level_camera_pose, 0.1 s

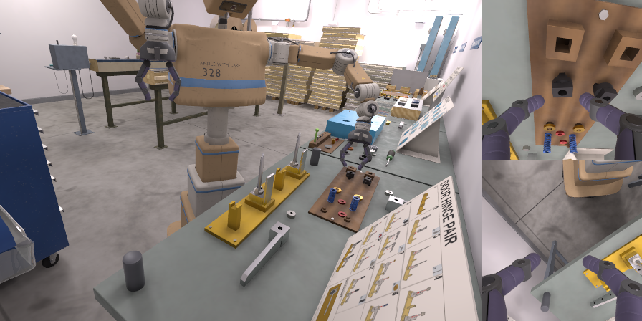R -226 164 765, 0 100 0, 97 0 25, 50, tips 0 -33 146, 0 33 147. L 499 427 955, -18 91 -38, 91 1 -41, 41, tips 0 29 146, 0 -29 147. Base. Camera 1311, 3 42 91, 100 -8 0
R443541441500600500597500525050t500500500i500500500 L625607489482591462591501459041t500500500i500500500 B500500500

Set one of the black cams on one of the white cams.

Rt500499499 L624610487482591462591500458041
